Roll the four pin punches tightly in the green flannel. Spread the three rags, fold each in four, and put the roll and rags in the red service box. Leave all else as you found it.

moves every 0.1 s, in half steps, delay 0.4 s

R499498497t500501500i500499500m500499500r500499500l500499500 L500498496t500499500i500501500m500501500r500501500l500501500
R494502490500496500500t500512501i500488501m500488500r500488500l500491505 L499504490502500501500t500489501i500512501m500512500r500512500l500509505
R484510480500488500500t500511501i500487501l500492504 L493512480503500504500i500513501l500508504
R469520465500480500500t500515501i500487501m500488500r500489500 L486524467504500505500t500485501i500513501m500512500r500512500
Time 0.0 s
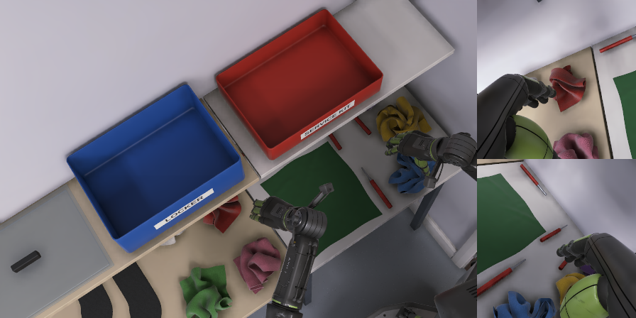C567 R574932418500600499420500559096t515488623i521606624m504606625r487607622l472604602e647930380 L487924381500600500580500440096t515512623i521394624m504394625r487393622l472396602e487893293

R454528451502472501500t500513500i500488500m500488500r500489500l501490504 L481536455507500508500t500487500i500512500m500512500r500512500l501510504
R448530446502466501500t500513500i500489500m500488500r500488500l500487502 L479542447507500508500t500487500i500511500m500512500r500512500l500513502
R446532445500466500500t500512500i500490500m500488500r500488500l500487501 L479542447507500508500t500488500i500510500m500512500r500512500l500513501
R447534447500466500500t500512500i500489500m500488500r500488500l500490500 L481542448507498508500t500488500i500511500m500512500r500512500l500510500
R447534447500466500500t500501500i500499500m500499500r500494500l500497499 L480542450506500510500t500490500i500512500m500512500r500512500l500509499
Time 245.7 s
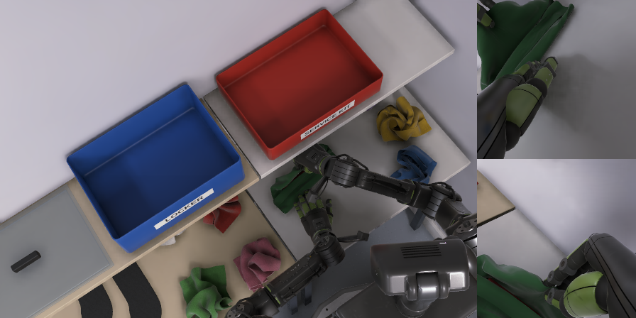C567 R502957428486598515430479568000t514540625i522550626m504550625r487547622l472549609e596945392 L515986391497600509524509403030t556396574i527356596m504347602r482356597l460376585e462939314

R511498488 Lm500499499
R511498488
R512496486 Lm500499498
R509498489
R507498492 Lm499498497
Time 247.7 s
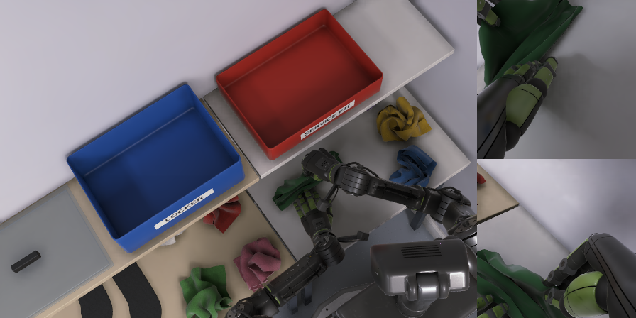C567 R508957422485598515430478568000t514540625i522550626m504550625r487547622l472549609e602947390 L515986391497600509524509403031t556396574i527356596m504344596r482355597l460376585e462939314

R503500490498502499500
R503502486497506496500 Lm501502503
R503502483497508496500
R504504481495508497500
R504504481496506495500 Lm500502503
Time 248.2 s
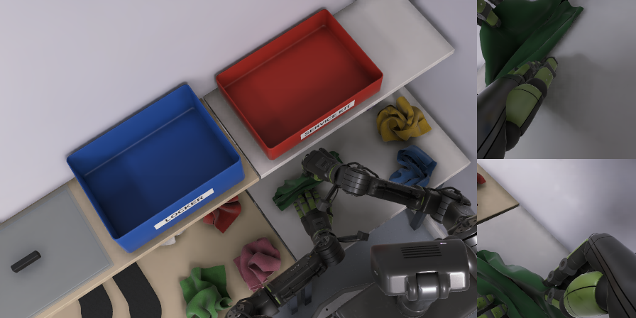C567 R508957422485598515430478568000t514540625i522550626m504550625r487547622l472549609e602947389 L515986392497600509524510403031t556396574i527356596m504345600r482355597l460376585e462939314

R503504483496506495500 Lm500502503
R504504484495508497500 Lm500502503
R504506484495508497500
R504506484496506495500 Lm500502503
R504506489497504496500 Lm500503503
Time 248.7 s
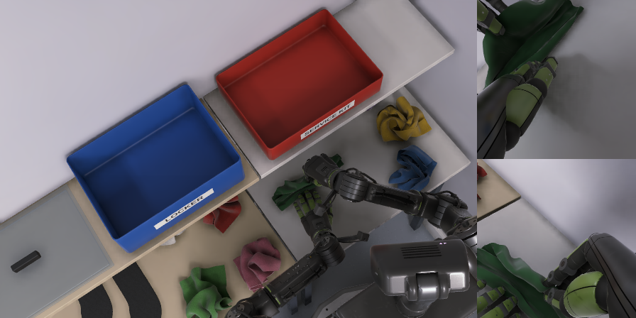C567 R509959418489599512434483573000t514540625i522550626m504550625r487547622l472549609e599949387 L515986391497599510524510403030t556396574i527356596m505346601r482355597l460376585e462939314

R503504490497504496500 Lm499504504
Lm499506506
Lm499499499
hold
Lm499498497
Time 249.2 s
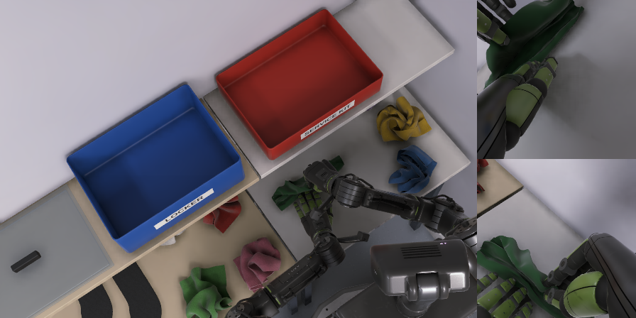C567 R510961414493599509438488577000t514540625i522550626m504550625r487547622l472549609e597950385 L515986391497599510524510403030t556396574i527356596m505347603r482355597l460376585e462939314

Lm499498497
hold
Lm499498496
Lm499498496
Lm499498495
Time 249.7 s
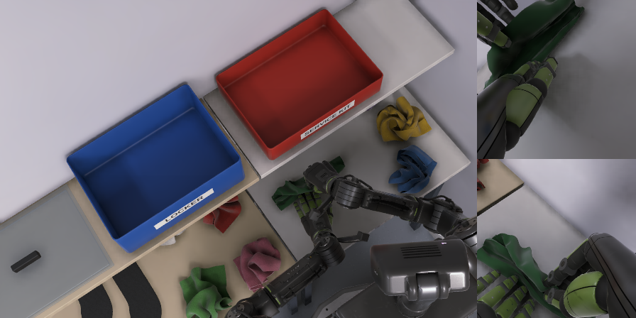C567 R510961413494599508438490578000t514540625i522550626m504550625r487547622l472549609e596950384 L515986391497599510524510403029t556396574i527356596m505349605r482355597l460376585e462939314

R499496502
R493492508501500503500 Lm499498495
R488488516503500504500 Lm499497495
R486488522503502504500 Lm500495493
R484490525503502502500 Lm500495493
R484492525505502503500 Lm500499500
R484494525 Lm500501503
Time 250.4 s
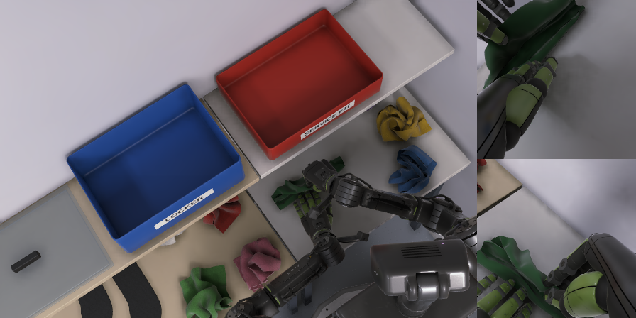C567 R510961414493599509439489578000t514540625i522550626m504550625r487547622l472549609e596950385 L515986391497600509524509403030t556396574i527356596m504347601r482355597l460376585e462939314

R482496524503500504500e492492514 Lm500502504
R481498526504500505500e492492514 Lm500501501
R484500525505502503500e492494509 Lm500501501
R484502525505502503500 Lm500501501
R482504524504500505500 Lm500502502
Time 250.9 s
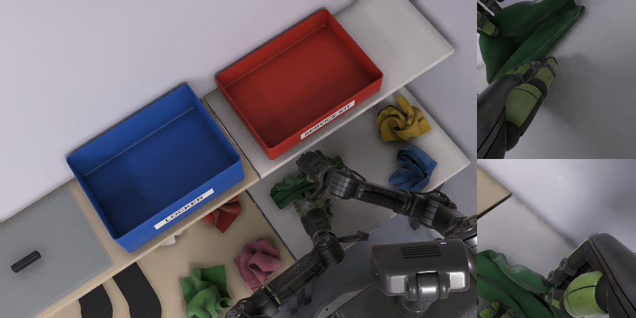C567 R504959422491599512440485579000t514540625i522550626m504551625r487547622l472549609e592948387 L515986391497600509524509403031t556396574i527356596m504345598r482355597l460376585e462939314

R485508523504500505500 Lm500502502
R485508523 Lm500501503
R485510523503502502500 Lm500500501
R484512521505502503500
R485514519
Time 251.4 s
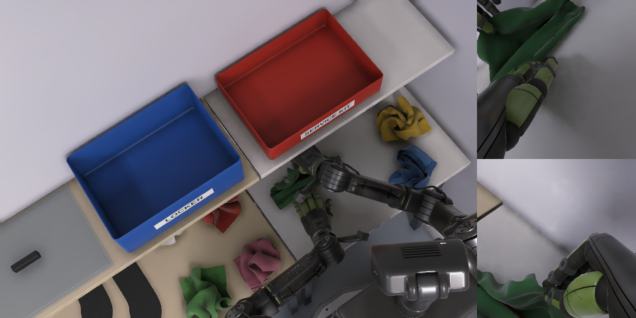C567 R499960430487598516441480578000t514540625i522550626m504551625r487547622l472549609e590946390 L515986392497600509524509403030t556396574i527356596m504347601r482355597l460376585e462939314

R485516519
R488518518e495490513
R488520516e501484523
R488520516e498486520
R489520515498500499500
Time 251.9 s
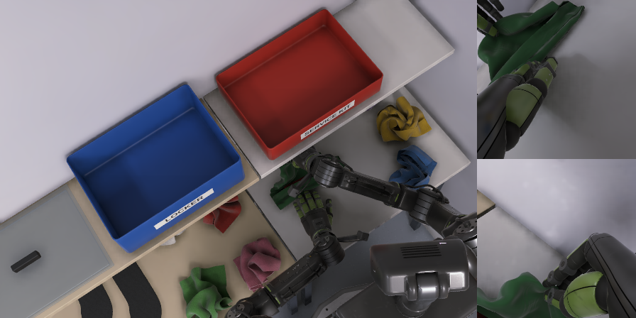C567 R494964436486597519442477578000t514540625i522550626m504551625r487547622l472549609e587945391 L515986391497600509524509403030t556396574i527356596m504347602r482355597l460376585e462939314

R490520513497500498500
R490522510
R491522509495500497500
R494520506491500495500
R497516505494500494500
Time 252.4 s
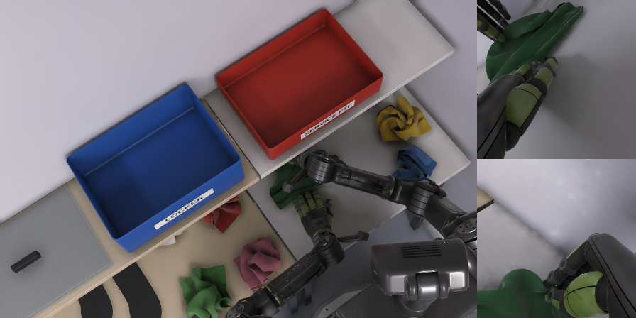C567 R491970441487597518442477578000t514540625i522550626m504551625r487547622l472549609e585942394 L515986392497600509524509403030t556396574i527356596m504347602r482355597l460376585e462939314

R499514502496500495500
R500506500497500498500
hold
R501498498
hold
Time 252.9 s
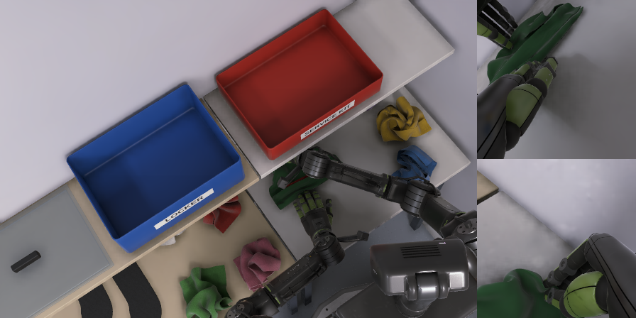C567 R489977443491599512441485579000t514540625i522550626m504551625r487547622l472549609e581941395 L515986392497600509524509403030t556396574i527356596m504347602r482355597l460376585e462939314

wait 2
L502496497
L502492492
L501486489
L500480488498498499500
L495470488498496499500e489488503
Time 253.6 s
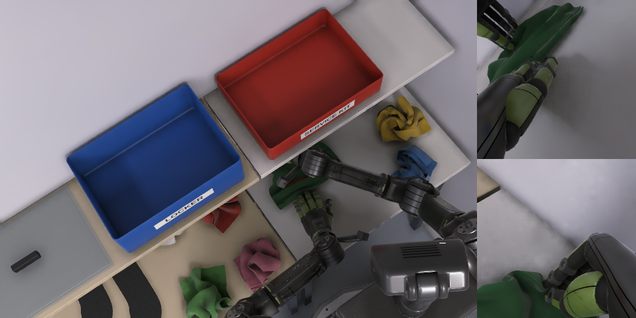C567 R489977443491599511441486579000t514540625i522550626m504551625r487547622l472549609e581941395 L515986391497600509524509403030t556396574i527356596m504347602r482355597l460376585e462939314

L490460490498496499500
L483452490497494498500
L475448491497492498500
L467448498496492500500
L462452502496492500500
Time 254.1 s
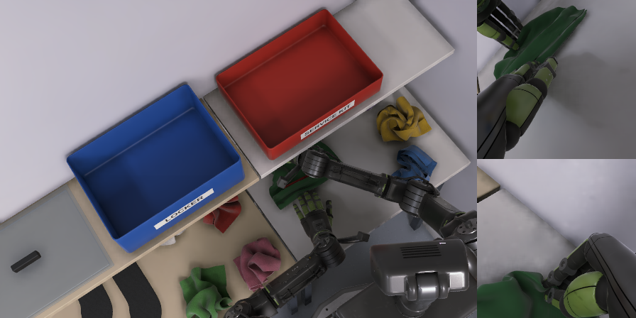C567 R489977443491599511441486579000t514540625i522550626m504551625r487547622l472549609e581941395 L515982389498600508525509404030t556396574i527356596m504347602r482355597l460376585e461938314

L455458507496492500500
L448462510497492498500e469468501
L447466514495494497500
L447468514494494499500
L456474512496494500500
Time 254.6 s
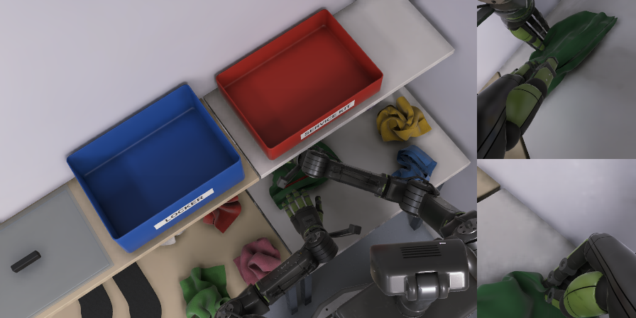C567 R489977443491599511441486579000t514540625i522550626m504551625r487547622l472549609e581940395 L507969388499600505532505405030t556396574i527356596m504347602r482355597l460376585e456933314

L470480508498496499500
L486490504500498500500
hold
L501498498
hold
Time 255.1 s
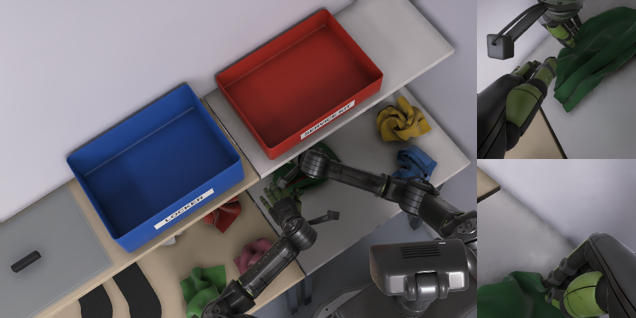C567 R489977443491599511441486579000t514540625i522550626m504551625r487547622l472549609e581941395 L493960391500600500538500407030t556396574i527356596m504347602r482355597l460376585e449925314

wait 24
L486496497500506500500
L466494495500514500500
L445490492500522500500
L431490489500528500500
L423488489500530500500
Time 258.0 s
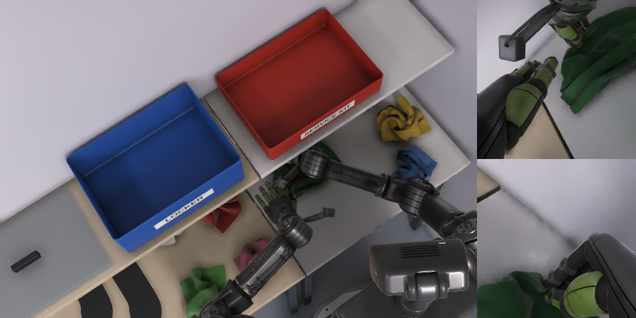C567 R489977443491599511441486579000t514540625i522550626m504550625r487547622l472549609e581941395 L491959392500600500539500408030t556396574i527356596m504347602r482355597l460376585e448925314

L428488489500528500500
L440488492502522501500
L460492494502516501500
L480494495500508500500e491482488
L494496499500502500500
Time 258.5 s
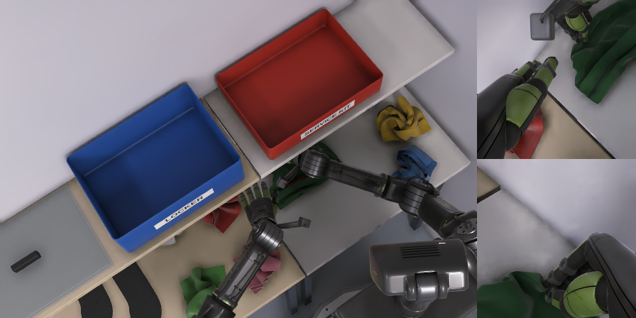C567 R489977443491599511441486579000t514540625i522550626m504550625r487547622l472549609e581941395 L476957390500600499518499402030t556396574i527356596m504347602r482355597l460376585e439917301

L503498499
hold
hold
L503498499
L504498500
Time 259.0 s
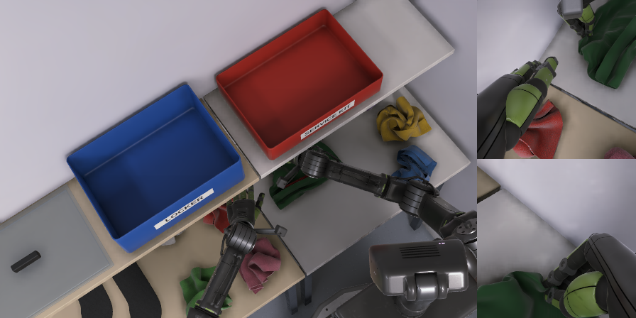C567 R489977443491599511441486579000t514540625i522550626m504550625r487547622l472549609e581941395 L465956389500600500505500400030t556396574i527356596m504347602r482355597l460376585e435911294

hold
hold
hold
Lt503501501i499502502l499499498
L503498499t518519512i498510511m500506507r501502502
Lt521547530i497518517m500518515r502511510l501502502
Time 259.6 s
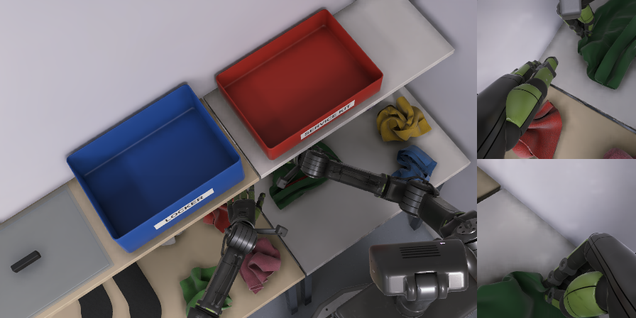C567 R489977443491599511441486579000t514540625i522550626m504550625r487547622l472549609e581941395 L466956389500600500506500400030t556396574i527356596m504347602r482355597l460376585e435911294

Lt500576544i495532523m500534520r504519516l505507508
Lt457591540i496525516m500536516r504527518l509512512
Lt445573523m500525509r504526514l510514512
Lt457544505i499509504m500515503r502519508
Lt481520497r501510504l503505504
Lt489508498l501502502
Ll501501501
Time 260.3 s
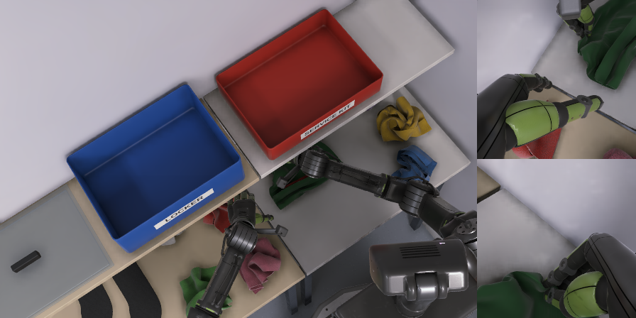C567 R489977443491599511441486579000t514540625i522550626m504550625r487547622l472549609e581941395 L466956389500600500506500400070t564467619i522386620m504379622r485373613l465384593e435911294

R503494499
R504488497
R507480495 L503498499
R508472493
R510470490498502499500
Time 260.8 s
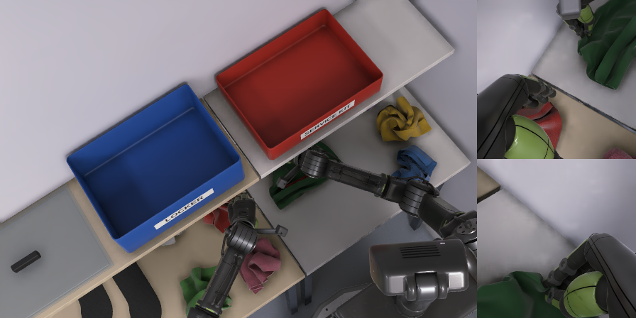C567 R489977443491599511441486579000t514540625i522550626m504550625r487547622l472549609e581941395 L466956389500600500506500400096t517512623i521394624m504394625r488393622l471395602e435911294

R512470486
R513472485498502499500
R513474485
R514474483497502496500
R514476483
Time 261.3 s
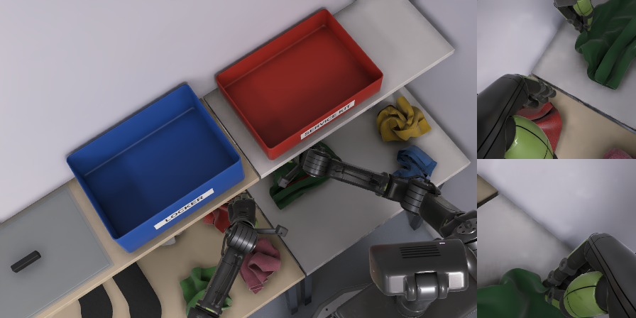C567 R490972442492599511441486580000t514540625i522550626m504550625r487547622l472549609e582940396 L466956389500600500506500400096t515513623i521394624m504394625r488393622l472395602e435911294

R514476483498500499500
R516480479497502498500
R517480478497502498500
R517482478497502498500
R519484478497502498500
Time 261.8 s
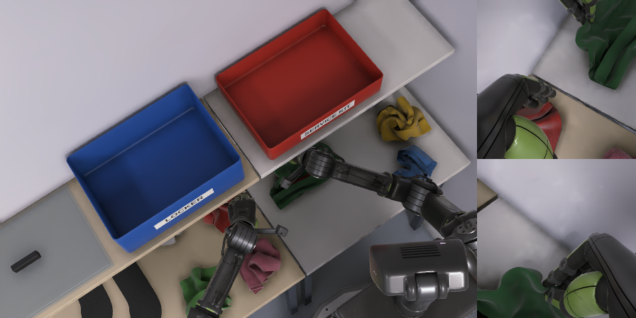C567 R494965438493599509442489581000t514540625i522550626m504551625r487547622l472549609e583941396 L466956389500600500506500400096t515513623i521394624m504394625r488393622l472395602e435911294

R517486478497500498500
R518488476497500498500
R518492476495502497500e508500502
R518494476495502497500
R520496477496502495500
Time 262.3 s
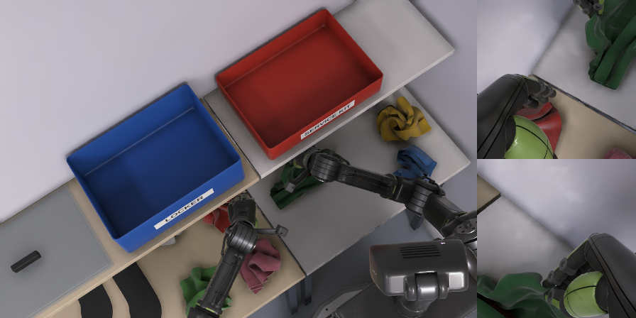C567 R498961432495600507444492582000t514540625i522550626m504551625r487547622l472549609e585941395 L466956389500600500506500400096t515513623i521394624m504394625r488393622l472395602e435911294

R521500475496502495500
R518502476495500497500
R517504478495500497500
R517506478493502496500
R517510478493502496500
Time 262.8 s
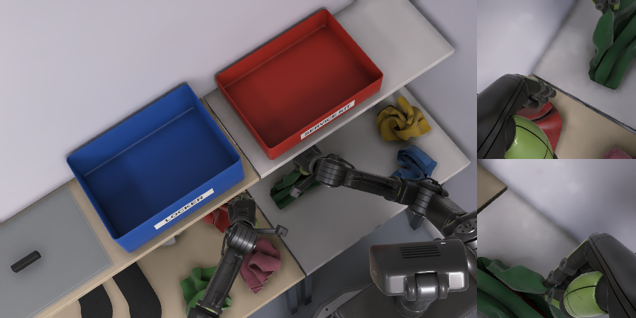C567 R503959425498600503444497583000t514540625i522550626m504551625r487547622l472549609e587942395 L466956389500600500506500400096t515513623i521394624m504394625r488393622l472395602e435911294

R514512478493500496500
R515514481494500494500
R513518485494500494500
R511520485493500496500
R511522485493500496500
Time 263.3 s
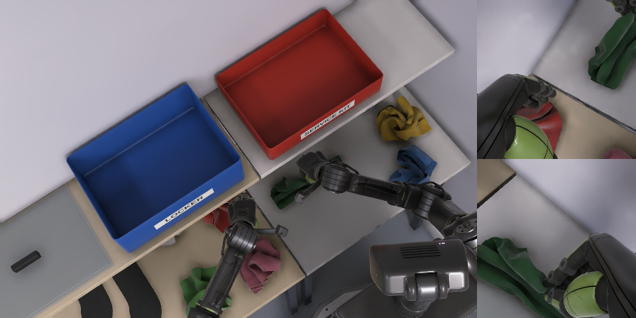C567 R507961419501600497445503584000t514540625i522550626m504551625r487547622l472549609e589944393 L466956389500600500506500400096t515513623i521394624m504394625r488393622l472395602e435911294

R510524487493500496500
R510526487493500496500
R508526491495500497500
R506526494495500497500
R505526496
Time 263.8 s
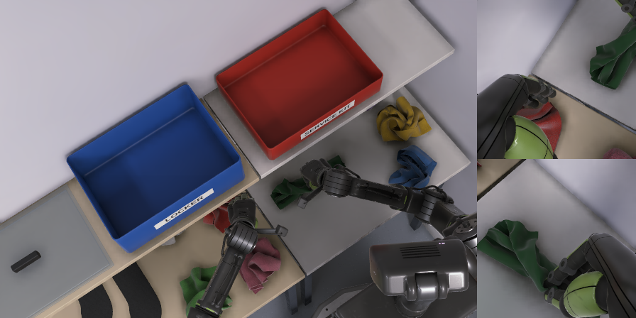C567 R510966414506599491446511583000t514540625i522550626m504551625r487547622l472549609e591946390 L466956389500600500506500400096t515513623i521394624m504394625r488393622l472395602e435911294

R504520497498500499500
R503512499498500499500
hold
hold
hold
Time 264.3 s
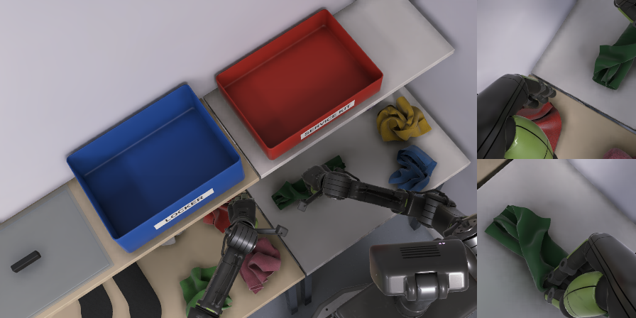C567 R512974412509599486446517582000t514540625i522550626m504551625r487547622l472549609e592948388 L466956389500600500506500400096t515513623i521394624m504394625r488393622l472395602e435911294

hold
hold
hold
hold
hold
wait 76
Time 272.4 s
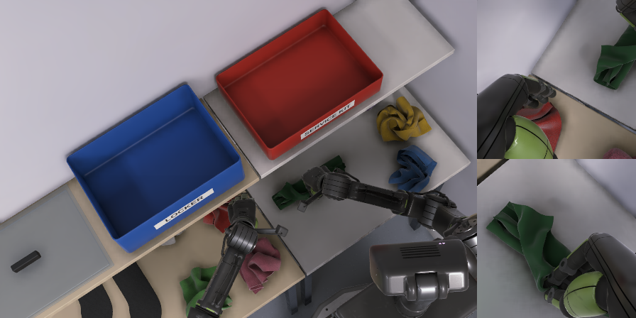C567 R512976412510598485446518582000t514540625i522550626m504551625r487547622l472549609e593948387 L466956389500600500506500400096t515513623i521394624m504394625r488393622l472395602e435911294

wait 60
Rt504532485
R504496497t503521490i498490495m501497497r500505500l499505500
R505494496t501502497i499504499m500507499r500513500l499511501
R505496496502502501500t501489500i499513500m500513500r500516500l500517500
Rt501486501i499516501m500513501
R501498498500500500500t501486502i499513500m500509501r500507500l501507499
Rt500494500i499504499m500503500l501503500
Rt500499500i500499499
Rt500501500l500501500
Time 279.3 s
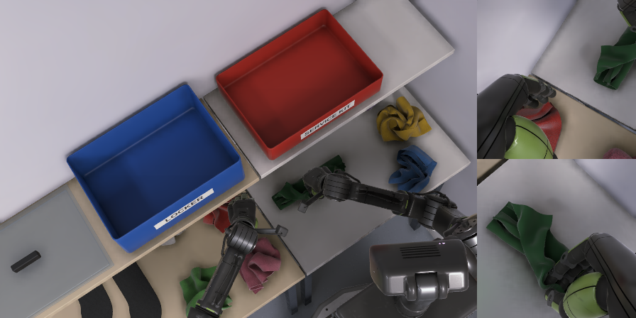C567 R512975411509599486447517583007t515537623i521558625m504560625r487561622l472562610e593948387 L466956389500600500506500400096t515513623i521394624m504394625r488393622l472395602e435911294

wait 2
R503496499t500499500i500502500m500501500r500502500l500502500 L504498500t500498501i500501501m500501500r500502500l500501501
R503492499t500490500i500510500m500510500r500511500l500511500 L509498505500502500500t500482502i500516502m500512500r500512500l500509505
R504484500502498501500i500510500 L514498512500504500500t500483501i500516501
R507476499503494502500 L521498521500506500500m500512500r500511500l501508504
R511472501503492504500 L527498526497508501500t500491499i500508499m500512500r500511500l501510504
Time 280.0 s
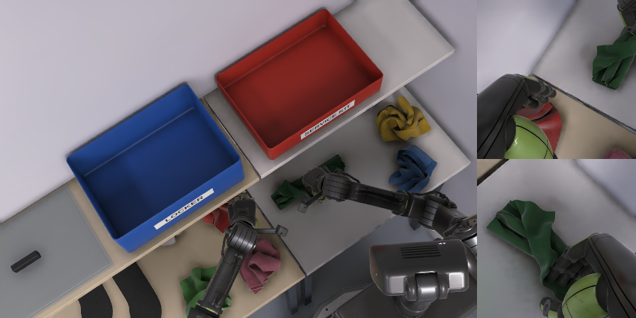C567 R512975411509599486447517583022t515528625i521565625m504565625r487565622l472567609e593948387 L466956389500600500506500400096t515513623i521394624m504394625r488393622l472395602e435911294

R514472508504488505500 L530498528497508501500t499487500i500512500m500512500r500511500l501511503
R517474514505482503500 L529498530497506501500t500493500i500512500m500512500r500511500l500511502
R521474521504478505500 L528500527497506501500t500495500i500505500m500510500r500511500l500510500
R524476527504474505500 L528502527496506500500t500497500i500503500m500505500r500505500l500503499
R525478530503472504500 L530502528493506501500i500502500m500504500r500505500l500503500
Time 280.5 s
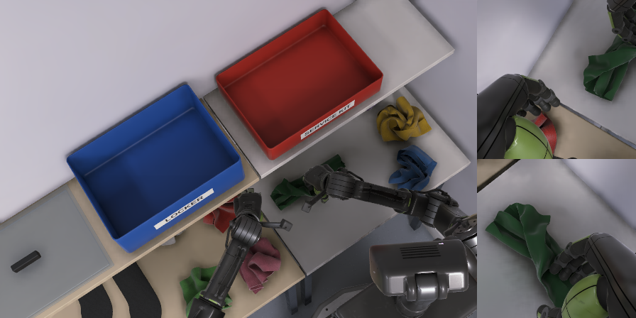C567 R514970412508599488442514580041t515519625i521575625m504575625r487576622l472578609e594948388 L471956394500600499500499400066t515493624i521413625m504411625r488410622l473409608e437912300

R525482530503470504500 L530502528493506501500t500501500i500501500m500501500
R525486533504470505500 L528502527493504501500t500497500i500503500m500502500l500502500
R523490533504470505500 L528502527493504501500t500498500i500501500
R520494534504470505500 L528502527493506501500t500495500i500502500
R519498536503470506500 L528504527493506501500t500499500i500499500
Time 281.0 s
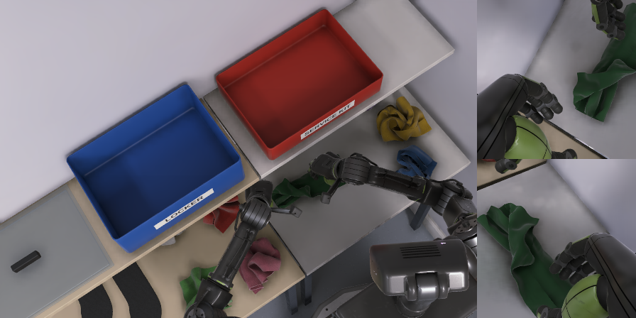C567 R519964419506600494425509565041t515518625i521575625m504575625r487576622l472578609e603944394 L478957402500600494494494400046t515484624i521423625m504423625r488422622l473420609e440914312

R517500535502470505500 L528504527493504501500
R515500534502472505500 L528502525493504501500
R514500528503478504500 L523502520495504502500
R510500519503484504500 L515500513497502501500
L508498507
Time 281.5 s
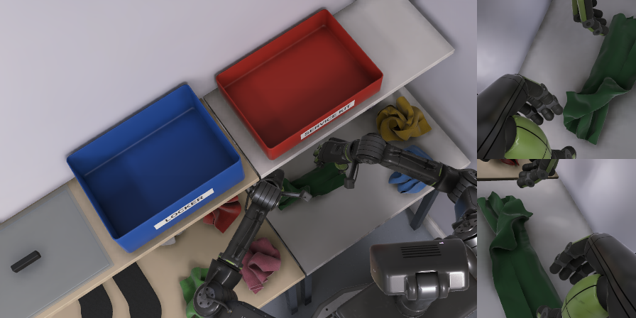C567 R524963428503600498410504543041t515518625i521575625m504575625r487576622l472578609e613938399 L485958409499599487490487401042t515481624i521425625m504424625r488423622l473421609e446914324

R500496500500498500500 L502498501500500500500
R499498497 L499498497
hold
hold
hold
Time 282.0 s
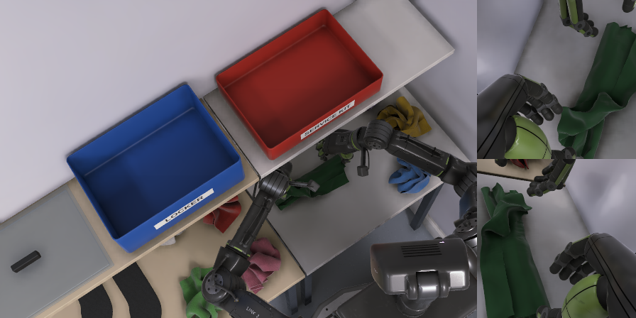C567 R527964435500600500403500526041t515518625i521575625m504575625r487576622l472578609e617935402 L490959414498598483488482402043t515482624i521424625m504424625r488423622l473421609e451913332

L497498496
hold
L497498496
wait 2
R499498497
R502496497 L499500502498498499500
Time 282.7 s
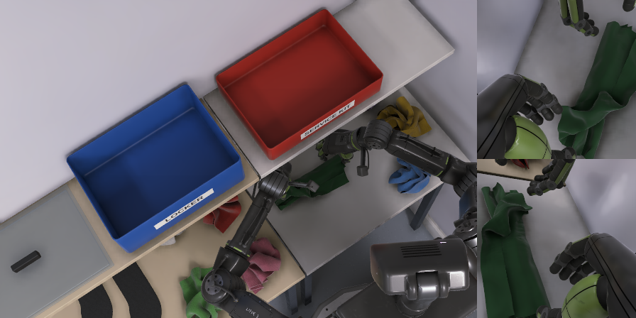C567 R527964435500600500403500526041t515518625i521575625m504575625r487576622l472578609e617935402 L490959414498598483488482402043t515482624i521424625m504424625r488423622l473421609e451913331

R504496497500502500500 L499504511494494499500
R507496499500504500500 L500508521488488500500
R512496500502506501500 L500516528486482501500
R516496500502506501500 L500520530484480500500
R516496500500506500500 L500520525484482500500
R513494501500506500500 L500520521486484501500
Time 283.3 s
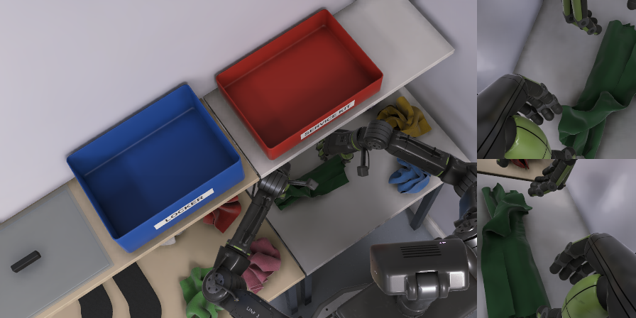C567 R527963435500600500404500527041t515518625i521575625m504575625r487576622l472578609e617935402 L489960415499598480490480402043t515482624i521424625m504424625r488423622l473421609e452913333

R513494498500506500500 L499520513487488502500
R513496498500506500500e513494501 L499520506490492501500
R513496501501506498500 L500522500491494500500
R512494500501506498500 L499520497494496499500
R508494498500506500500 L499514497496498500500
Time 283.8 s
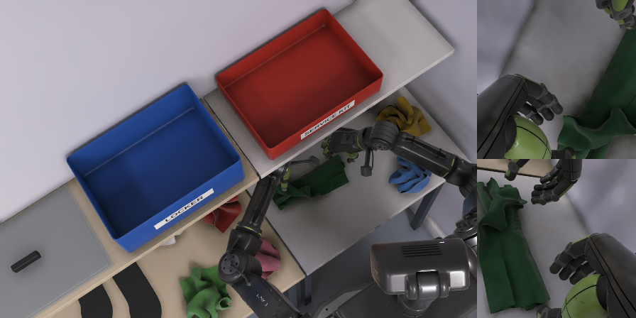C567 R531963436499600500405499532041t515518625i521575625m504575625r487576622l472578609e621935401 L489965422503594466506466406043t515482624i521424625m504424625r488423622l473421609e462911344

R505496498 L499508497
L502502497498500499500
hold
hold
hold
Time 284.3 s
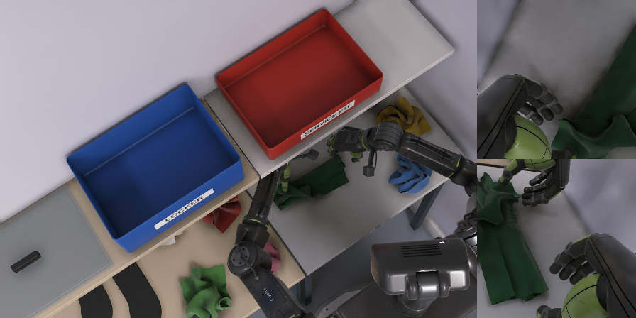C567 R534962436500600500407500537041t515518625i521575625m504575625r487576622l472578609e624934400 L489971423505591458511458410043t515482624i521424625m504424625r488423622l473421609e468912348

Lt500495500i500505500m500505500r500506500l500505500
hold
Li500505500m500505500r500506500l500505500
Lt500496500i500505500m500505500r500506500l500505500
Lt500496500i500505500m500505500r500506500l500505500
Li500505500m500505500r500506500l500505500
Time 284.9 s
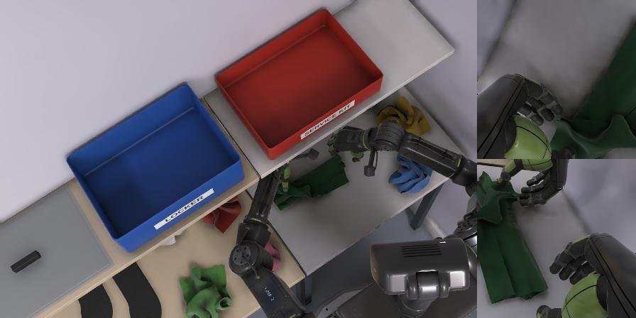C567 R535962436500600500407500538041t515518625i521575625m504575625r487576622l472578609e624934400 L490971423505590457511457410042t515482624i521425625m504425625r488424622l473422609e468912348

Lt500496500i500505500m500505500r500506500l500505500
Lt500496500i500505500m500505500r500506500l500505500
Lt500496500i500505500m500505500r500506500l500505500
Lt500496500i500505500m500505500r500506500l500505500
Lt500496500i500505500m500505500r500506500l500505500
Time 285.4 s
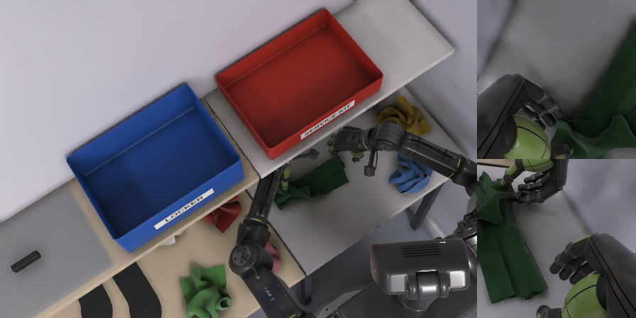C567 R535962436500600500407500538041t515518625i521575625m504575625r487576622l472578609e624934400 L489971423505590458511457410026t515474624i521434625m504434625r488435622l472431609e468912348

Lt500495500i500505500m500505500r500506499l500505500
Lt500495500i500506500m500506500r500506499l500505500
Lt500495500i500506500m500506500r500506500l500505500
Lt500495500i500506500m500506500l500505500
Lt500495500i500506499m500506500r500504500l500505500
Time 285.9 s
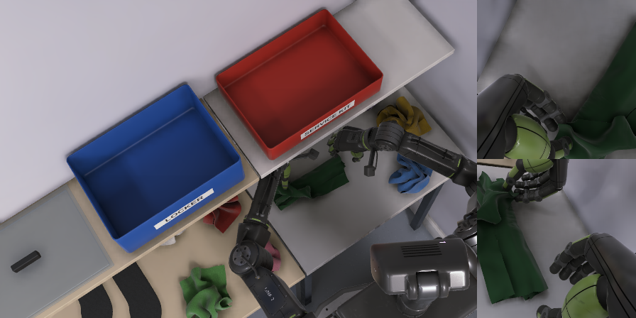C567 R535962436500600500407500538041t515518625i521575625m504575625r487576622l472578609e624934400 L489971423505590458511457410012t515469624i521441626m504442626r488445622l472439609e468912348

Lt500495500i500506499m500505500l500506500
Lt500494499i500505498
L498496495t500493499l501503500
L498496495502500501500t500492498i500504499m500502499
Lt501482494i499509497m500504498
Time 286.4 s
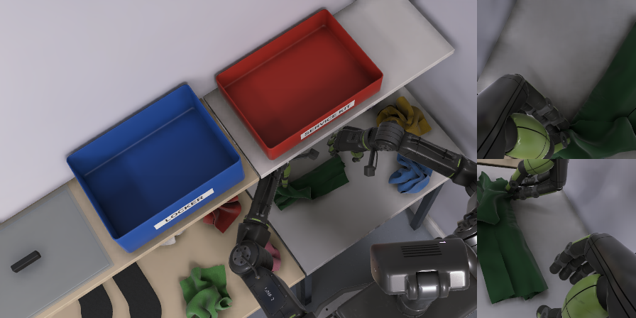C567 R535962436500600500407500538041t515518625i521575625m504575625r487576622l472578609e624934400 L489971423505590458511457410000t515463625i521448626m504451626r488452622l472447609e468912348

L500498496t503473489i498514494m500506496
L501498494t503470487i498516493m501507496
Le497494501
L500496496m501505497
hold
